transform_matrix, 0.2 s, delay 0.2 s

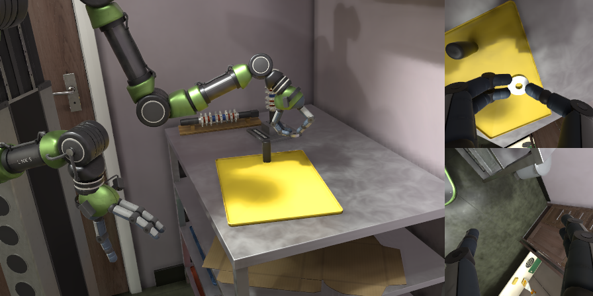R 304 -239 904, 57 -5 -82, 82 -7 57, 126, tips 0 -75 146, 12 74 147, -12 74 147. L 594 344 921, 14 -2 -99, 98 -16 14, 19, tips 0 17 128, 12 -18 131, -12 -19 131. Base. Camera 699 -939 1435, -24 89 -39, 97 22 -7
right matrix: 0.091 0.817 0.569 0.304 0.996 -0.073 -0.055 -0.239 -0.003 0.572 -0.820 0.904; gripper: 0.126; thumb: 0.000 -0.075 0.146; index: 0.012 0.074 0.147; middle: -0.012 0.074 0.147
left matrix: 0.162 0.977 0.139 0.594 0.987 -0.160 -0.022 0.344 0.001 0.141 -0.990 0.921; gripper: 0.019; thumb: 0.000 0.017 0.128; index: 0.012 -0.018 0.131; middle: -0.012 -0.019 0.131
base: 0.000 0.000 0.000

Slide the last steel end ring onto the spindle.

right matrix: 0.091 0.817 0.569 0.304 0.996 -0.073 -0.056 -0.238 -0.004 0.572 -0.820 0.904
left matrix: 0.128 0.982 0.139 0.560 0.992 -0.127 -0.018 0.434 0.000 0.140 -0.990 0.996; gripper: 0.004; thumb: 0.000 0.010 0.124; index: 0.012 -0.012 0.128; middle: -0.012 -0.012 0.128
